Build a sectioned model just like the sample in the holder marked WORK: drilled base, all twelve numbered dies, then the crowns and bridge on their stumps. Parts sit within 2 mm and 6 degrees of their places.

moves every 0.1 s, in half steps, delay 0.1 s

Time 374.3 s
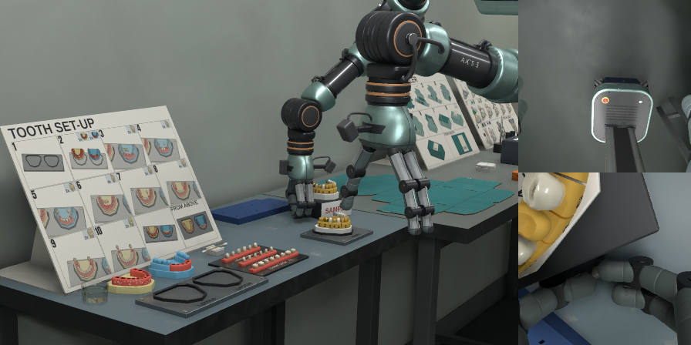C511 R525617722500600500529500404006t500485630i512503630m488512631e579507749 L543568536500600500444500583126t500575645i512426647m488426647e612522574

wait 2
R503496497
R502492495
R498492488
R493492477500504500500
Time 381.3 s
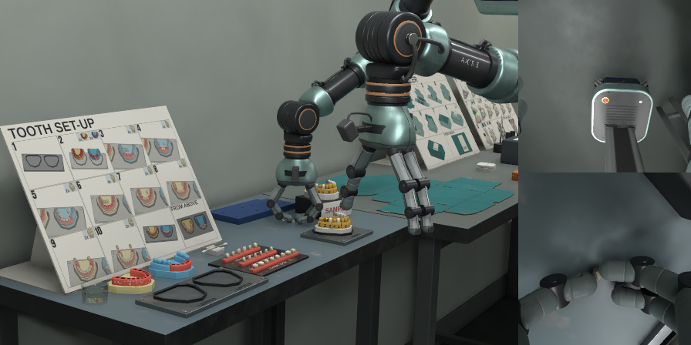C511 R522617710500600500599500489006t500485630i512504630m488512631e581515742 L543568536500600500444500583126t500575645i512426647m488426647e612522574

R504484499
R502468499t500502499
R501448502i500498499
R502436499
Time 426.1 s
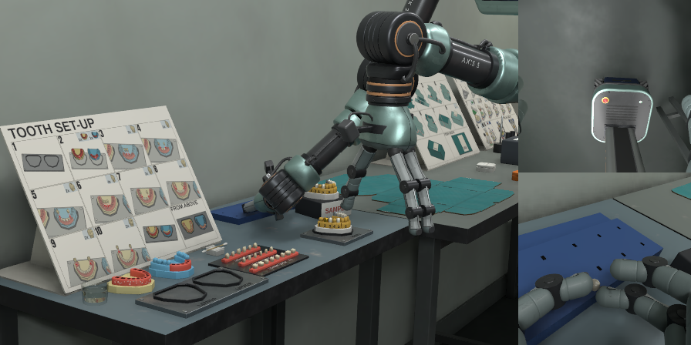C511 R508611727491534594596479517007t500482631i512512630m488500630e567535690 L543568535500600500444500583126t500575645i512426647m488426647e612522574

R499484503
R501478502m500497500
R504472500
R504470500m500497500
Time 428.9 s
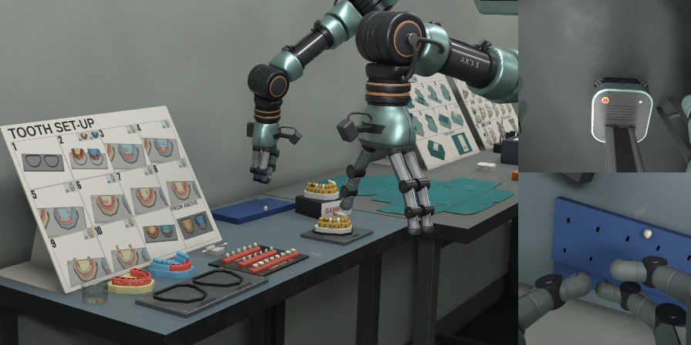C511 R505599735500599517454515412007t500482631i512512630m488500640e564494752 L543568536500600500444500583126t500575645i512426647m488426647e612522574

R501512474481538505500
R502518478485534501500m500502502
R501522480487530500500
R502522482490524502500m500502502
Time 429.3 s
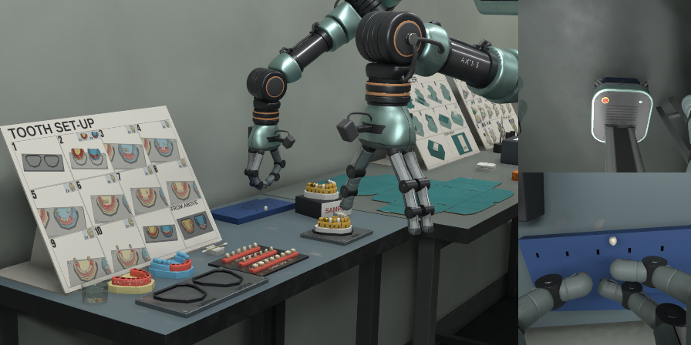C511 R505602729500600504431503428008t500482631i512512630m488502642e566498750 L543568536500600500444500583126t500575645i512426647m488426647e612522574

R502512489494514502500
R503504497498504501500m500502501
Rm500501501
hold
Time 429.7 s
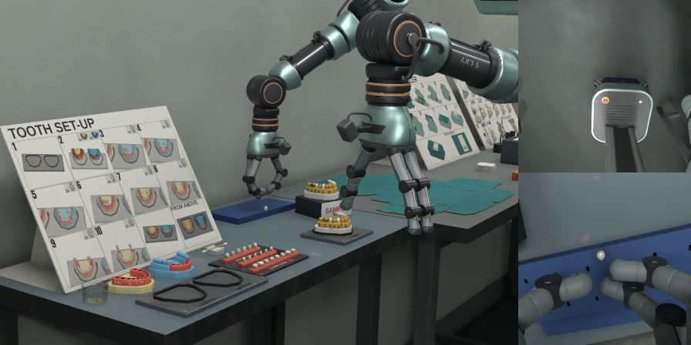C511 R505605727500600500425500433009t500482631i512512630m488504644e567501749 L543568536500600500444500583126t500575645i512426647m488426647e612522574

R502496499
hold
R502494499
hold
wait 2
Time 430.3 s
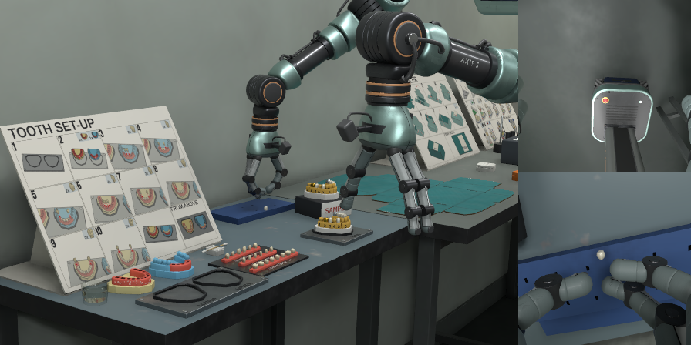C511 R505605727500600500425500433009t500482631i512512630m488504644e566500749 L543568536500600500444500583126t500575645i512426647m488426647e612522574

R504504500t500504499m500527496
R504510500m500528487
R502514499m500523487
R502514499m500507491
R504514499m500496497
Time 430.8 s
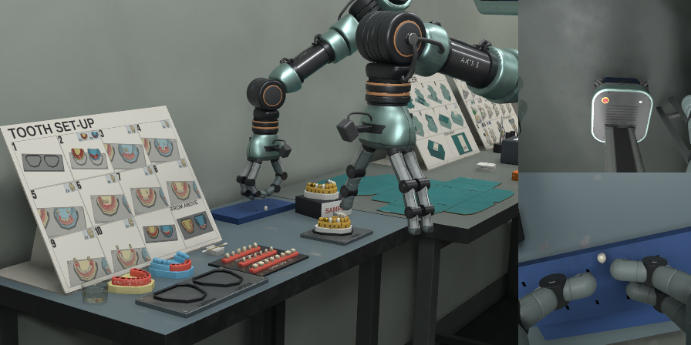C511 R505608727500600500425500433018t500486630i512512630m488529633e568504747 L543568536500600500444500583126t500575645i512426647m488426647e612522574

R502510499m500487499
R502506499m500487500
Rt500499500m500494500
Rt500502499i500498500m500502499
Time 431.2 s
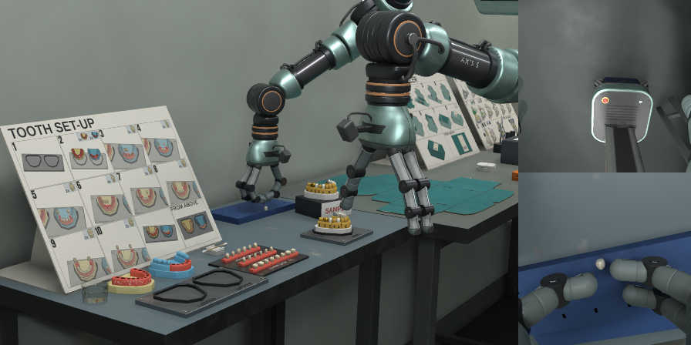C511 R505610727500600500425500433012t500486630i512512630m488518631e568506745 L543568536500600500444500583126t500575645i512426647m488426647e612522574

Rt500501500i500500501m500496500
Rt500500499i500499500m500497499
Rt500501499i500498499m500495499
R503498501t500499500i500501500m500499500
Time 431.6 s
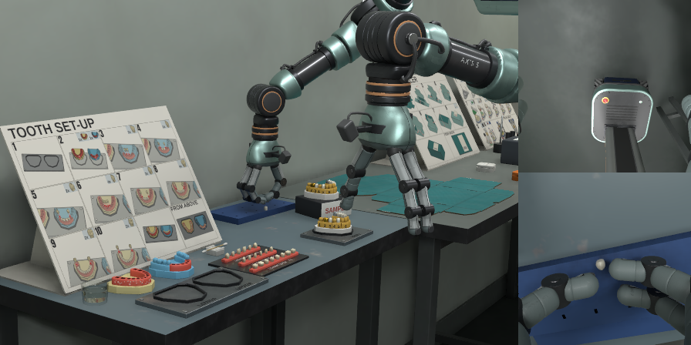C511 R505610727500600500426500433010t500487629i512511630m488515631e568506745 L543568536500600500444500583126t500575645i512426647m488426647e612522574

R503504501500496500500m500498500
R500510500500492500500t500500501
R502512499m500498500
R504510499
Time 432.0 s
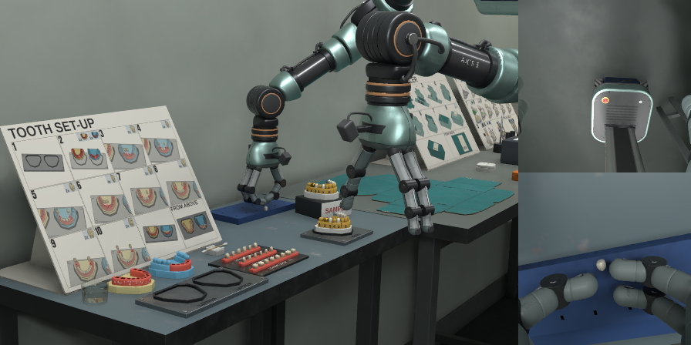C511 R504612728500600500428500431009t500486629i512512630m488513630e568508744 L543568536500600500444500583126t500575645i512426647m488426647e612522574

R502506499
R502504499
hold
hold
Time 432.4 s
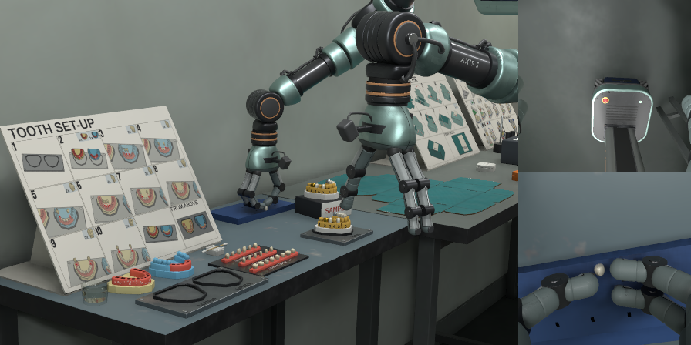C511 R504614728500600500428500431009t500487630i512512630m488512630e569510743 L543568536500600500444500583126t500575645i512426647m488426647e612522574

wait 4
R504498500
hold
hold
hold
Ri500498501
hold
Ri500497501
Ri500497500
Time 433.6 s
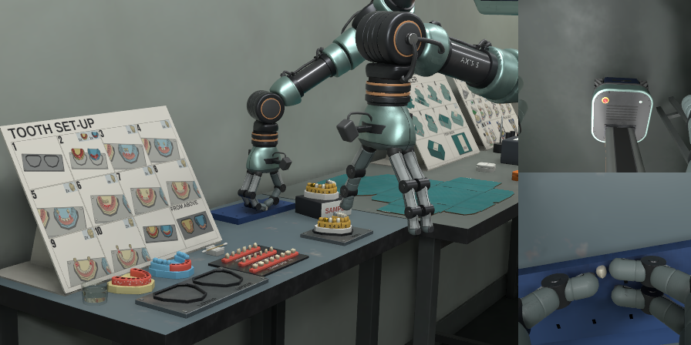C511 R505614728500600500428500431008t500487630i512510631m488512630e569510743 L543568536500600500444500583126t500575645i512426647m488426647e612522574

Ri500497499
Ri500496499
hold
Ri500496499
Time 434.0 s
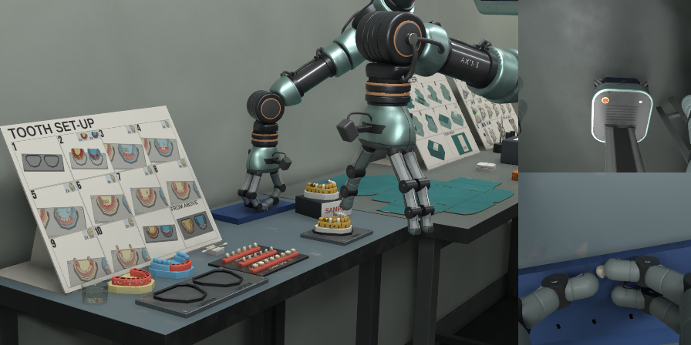C511 R505614728500600500428500431006t500487630i512507631m488512630e569510743 L543568536500600500444500583126t500575645i512426647m488426647e612522574

Ri500496499
hold
Ri500496498
Ri500497498
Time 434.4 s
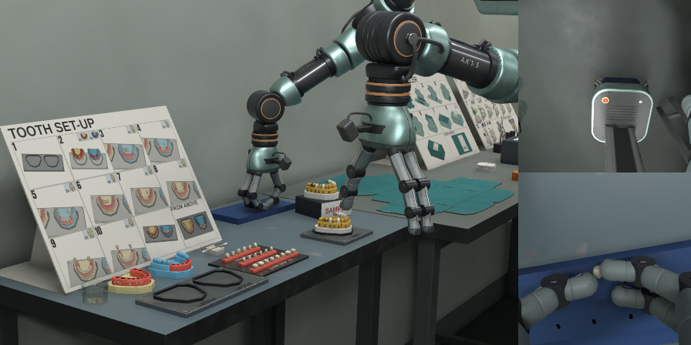C511 R505614728500600500428500431006t500486630i512505630m488512630e569510743 L543568536500600500444500583126t500575645i512426647m488426647e612522574

Rt500501499
hold
Ri500498499
hold
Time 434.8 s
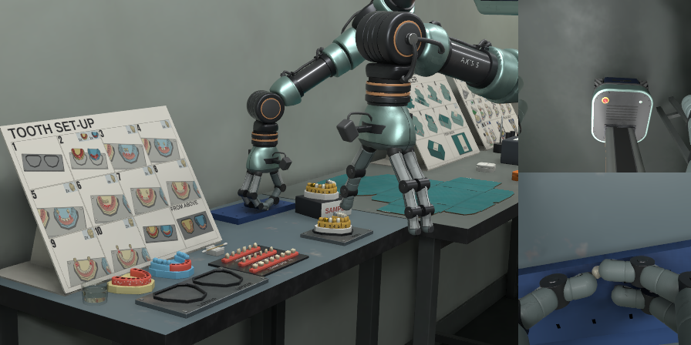C511 R505614728500600500428500431006t500485630i512504630m488512630e569510743 L543568536500600500444500583126t500575645i512426647m488426647e612522574

hold
hold
hold
R502484499
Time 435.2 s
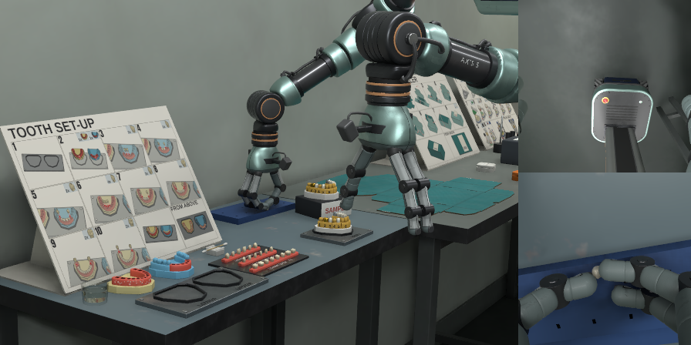C511 R505614728500600500428500431006t500485630i512504630m488512630e569510743 L543568536500600500444500583126t500575645i512426647m488426647e612522574

R502474499500498500500
R506472498500492500500
R511478494500482500500
R516480485500460500500
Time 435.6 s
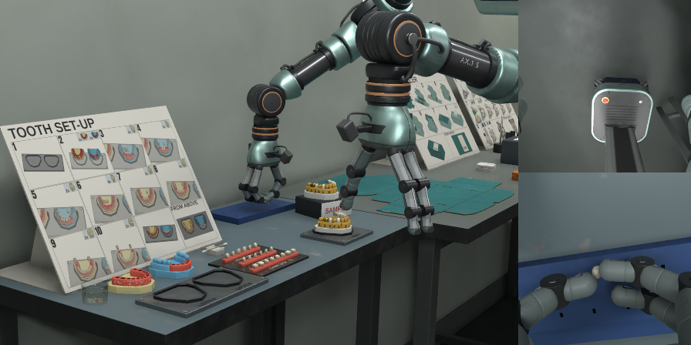C511 R505609727500600500433500426006t500485630i512504630m488512630e568505746 L543568536500600500444500583126t500575645i512426647m488426647e612522574

R526480478500438500500
R533482473500424500500
R536482470500412500500
R537486469500408500500
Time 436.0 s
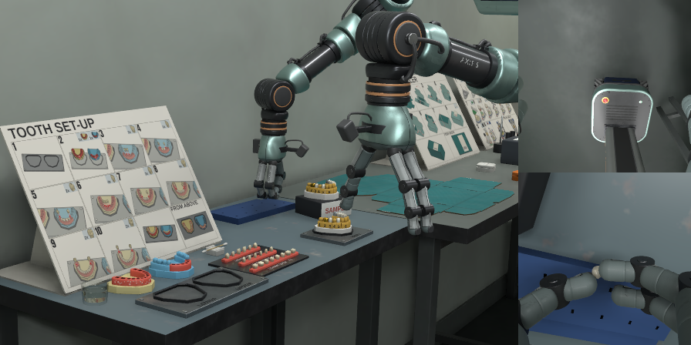C511 R511606722500600501479501402006t500485630i512504630m488512630e570501750 L543568536500600500444500583126t500575645i512426647m488426647e612522574

R537488469500408500500
R539490468499408498500
R539490468499408498500
R537492469500408500500
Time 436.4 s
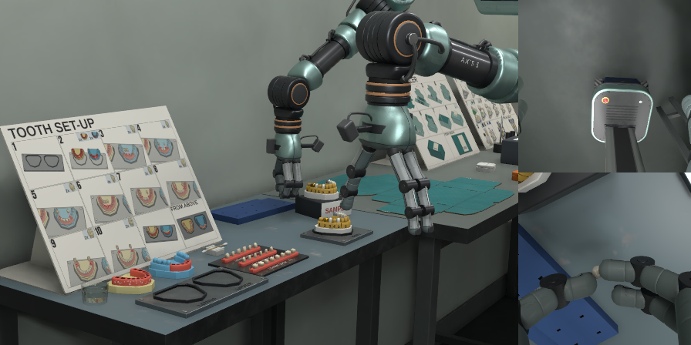C511 R519604715500600500545500411006t500485630i512504630m488512630e572499752 L543568536500600500444500583126t500575645i512426647m488426647e612522574

R537492469500406500500
R537494469500408500500
R538498471500412500500
R534502472500422500500
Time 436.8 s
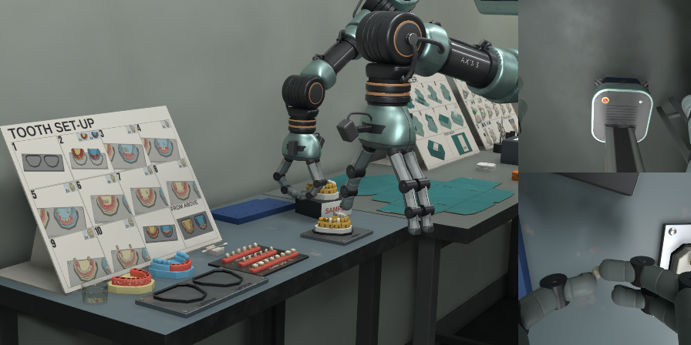C511 R526603709500600500591500459006t500485630i512504630m488512630e576500752 L543568536500600500444500583126t500575645i512426647m488426647e612522574

R528506477500434500500
R518508485500456500500
R510506492500476500500
R505502496
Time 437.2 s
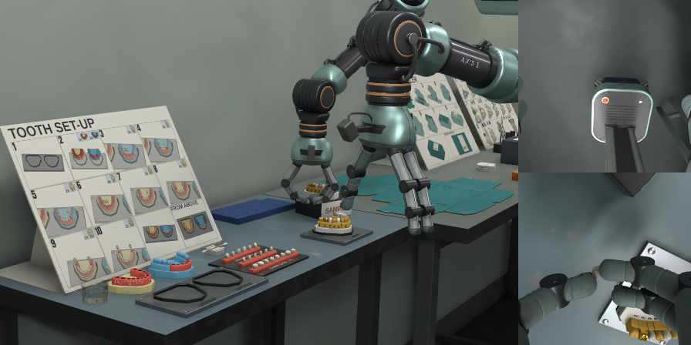C511 R530605705500600500600500493006t500485630i512504630m488512630e580504751 L543568536500600500444500583126t500575645i512426647m488426647e612522574

R504500499
R502498499500500500500
hold
hold
R506494498
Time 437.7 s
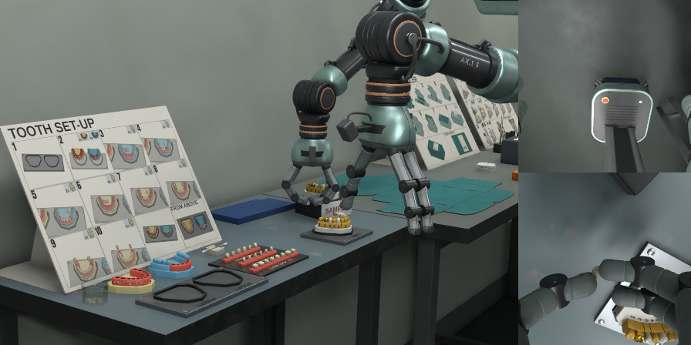C511 R530605705500600500600500494006t500485630i512504630m488512630e580505750 L543568536500600500444500583126t500575645i512426647m488426647e612522574

R509488495
R520484486
R533484475
R549486460
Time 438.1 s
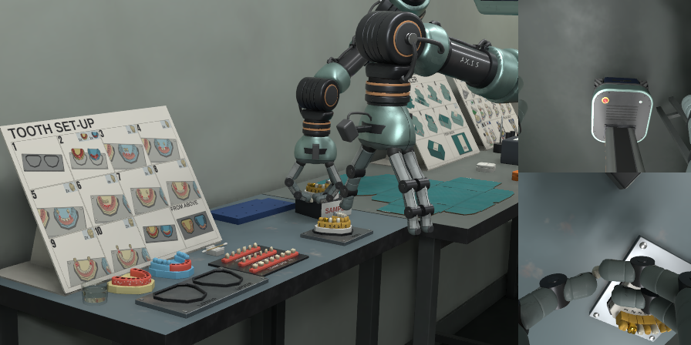C511 R534603702500600500600500494006t500485630i512504630m488512630e582504751 L543568536500600500444500583126t500575645i512426647m488426647e612522574

R556490451
R561498447
R556504451
R545510460
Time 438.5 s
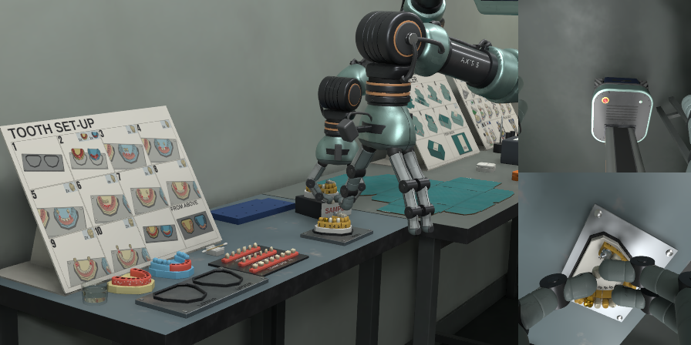C511 R545603692500600500600500493006t500485630i512504630m488512630e595512746 L543568536500600500444500583126t500575645i512426647m488426647e612522574

R532514471
R520514484
R509510495
R504506499
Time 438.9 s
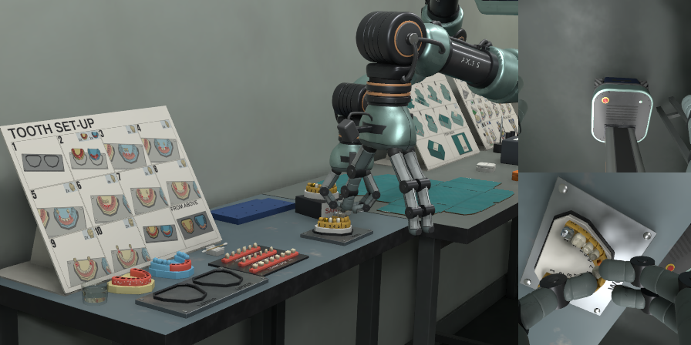C511 R550605688500600500600500494006t500485630i512504630m488512630e602518740 L543568536500600500444500583126t500575645i512426647m488426647e611522574

hold
hold
R503498501
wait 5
R503500501503484501500
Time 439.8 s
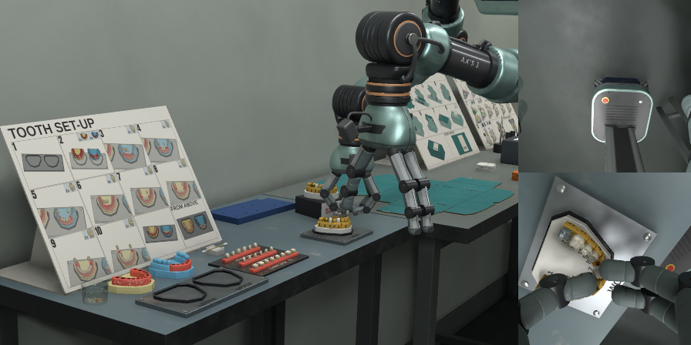C511 R550606688500600500600500494006t500485630i512504630m488512630e603518740 L543568536500600500444500583126t500575645i512426647m488426647e611522574

R503502501505470502500
R503504501504476500500
R504506499
R502506499
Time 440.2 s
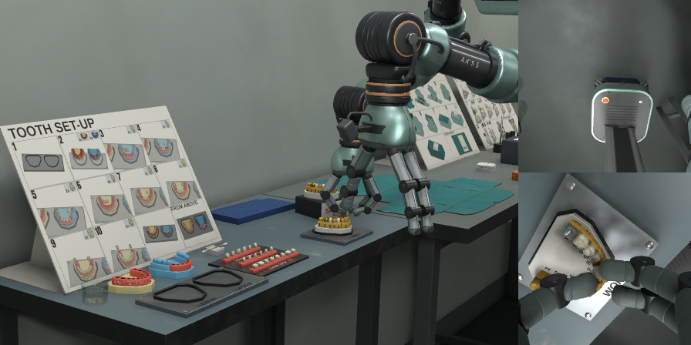C511 R550607688499600502600500509006t500485630i512504630m488512630e604519738 L543568536500600500444500583126t500575645i512426647m488426647e611522574

R502506499
R502506499
R502506499
hold
